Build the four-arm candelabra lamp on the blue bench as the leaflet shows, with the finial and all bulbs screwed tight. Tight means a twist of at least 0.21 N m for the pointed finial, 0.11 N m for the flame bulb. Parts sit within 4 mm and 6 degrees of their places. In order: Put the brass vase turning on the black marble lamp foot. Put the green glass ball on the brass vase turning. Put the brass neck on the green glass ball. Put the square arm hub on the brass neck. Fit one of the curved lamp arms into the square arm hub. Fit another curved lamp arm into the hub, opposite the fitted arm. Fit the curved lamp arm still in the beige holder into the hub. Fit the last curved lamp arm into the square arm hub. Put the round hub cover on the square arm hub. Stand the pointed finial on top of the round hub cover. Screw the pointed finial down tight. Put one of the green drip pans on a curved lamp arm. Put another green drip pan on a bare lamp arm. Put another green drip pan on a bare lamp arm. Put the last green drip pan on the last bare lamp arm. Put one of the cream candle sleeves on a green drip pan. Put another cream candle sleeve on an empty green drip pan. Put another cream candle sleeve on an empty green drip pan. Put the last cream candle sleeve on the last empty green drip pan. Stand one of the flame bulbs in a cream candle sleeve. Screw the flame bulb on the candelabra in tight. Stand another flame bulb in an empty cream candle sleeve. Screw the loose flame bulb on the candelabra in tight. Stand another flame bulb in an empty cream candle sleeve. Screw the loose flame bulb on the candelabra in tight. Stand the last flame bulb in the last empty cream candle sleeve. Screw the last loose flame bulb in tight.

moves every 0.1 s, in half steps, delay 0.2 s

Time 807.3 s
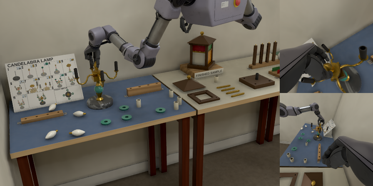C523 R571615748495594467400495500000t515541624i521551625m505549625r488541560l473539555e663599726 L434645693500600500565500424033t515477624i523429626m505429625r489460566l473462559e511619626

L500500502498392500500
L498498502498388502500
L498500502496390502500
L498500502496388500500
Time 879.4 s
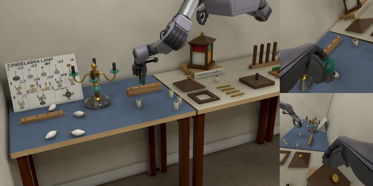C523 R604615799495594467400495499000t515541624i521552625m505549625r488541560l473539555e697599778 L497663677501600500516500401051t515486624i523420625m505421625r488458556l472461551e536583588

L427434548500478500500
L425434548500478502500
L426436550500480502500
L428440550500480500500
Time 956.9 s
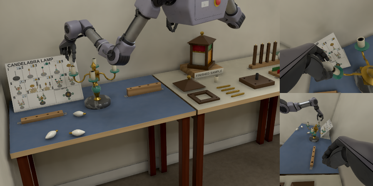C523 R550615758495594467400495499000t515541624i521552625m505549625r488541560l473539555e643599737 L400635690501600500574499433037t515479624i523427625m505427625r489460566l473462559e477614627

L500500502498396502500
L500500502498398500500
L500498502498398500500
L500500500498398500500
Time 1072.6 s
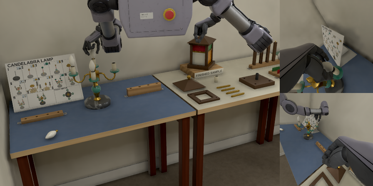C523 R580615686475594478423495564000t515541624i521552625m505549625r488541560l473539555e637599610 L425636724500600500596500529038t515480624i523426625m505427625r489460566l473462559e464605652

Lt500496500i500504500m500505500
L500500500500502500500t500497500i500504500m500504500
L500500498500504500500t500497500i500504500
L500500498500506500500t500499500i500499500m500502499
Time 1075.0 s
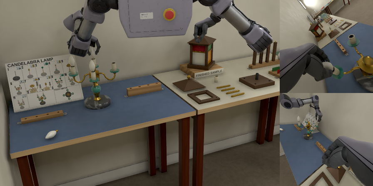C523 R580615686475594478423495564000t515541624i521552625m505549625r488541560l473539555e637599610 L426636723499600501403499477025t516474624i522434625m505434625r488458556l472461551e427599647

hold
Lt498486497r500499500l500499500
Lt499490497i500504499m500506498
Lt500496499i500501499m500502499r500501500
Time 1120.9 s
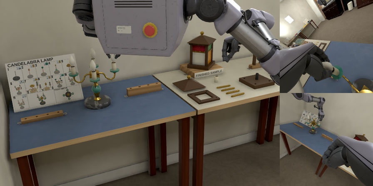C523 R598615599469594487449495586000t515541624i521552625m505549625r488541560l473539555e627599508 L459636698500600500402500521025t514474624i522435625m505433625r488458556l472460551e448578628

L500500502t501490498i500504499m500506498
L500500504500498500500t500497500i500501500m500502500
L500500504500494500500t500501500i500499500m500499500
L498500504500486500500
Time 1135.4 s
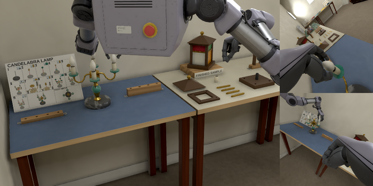C523 R598615598469594487449495586000t515541624i521552625m505549625r488541560l473539555e627599508 L459636698500600500403500476039t514480624i523426626m505426625r489460566l473463559e439595616

L503424488496498498500t501507501i501493500m500494501
L509424461492496497500t501510500i501490500m500491500
L519448430488494495500t500508500
L523470408485492493500
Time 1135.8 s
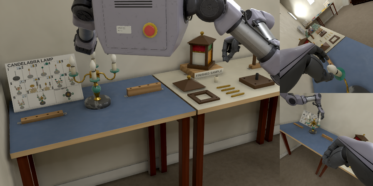C523 R598615599469594488449495586000t515541624i521552625m505549625r488541560l473539555e627599508 L460625695501600498403501475051t515486625i524420626m505420626r489460566l473463559e436595615

L525480406485492493500m500498500
L525486404485494491500
L525490410485494491500
L516496443490496495500
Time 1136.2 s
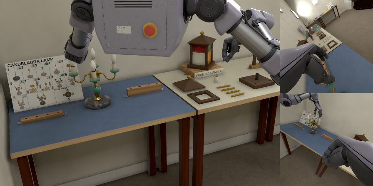C523 R598615598469594487449495586000t515541624i521552625m505549625r488541560l473539555e627599508 L466619676506599489405502470060t515491625i524416626m505416625r489460566l473463559e425602603

L506500477
hold
hold
hold
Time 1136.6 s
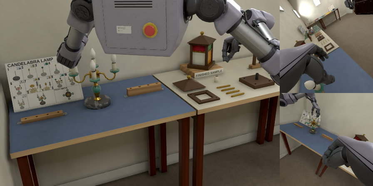C523 R598615599469594487449495586000t515541624i521552625m505549625r488541560l473539555e627599508 L468619668508599485405503468061t515491625i524416626m505416625r489460566l473463559e421603598

hold
hold
hold
hold
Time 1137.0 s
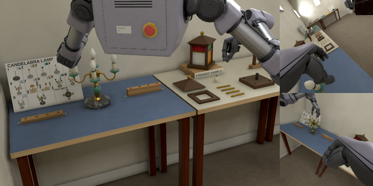C523 R598615598469594487449495586000t515541624i521552625m505549625r488541560l473539555e627599508 L468619668508598485405503468061t515491625i524416626m505416625r489460566l473463559e421603598

hold
hold
hold
hold
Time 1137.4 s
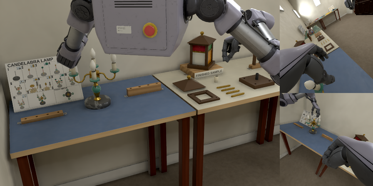C523 R598615598469594487449495586000t515541624i521552625m505549625r488541560l473539555e627599508 L468619668508598485405503468061t515491625i524416626m505416625r489460566l473463559e421603598

done
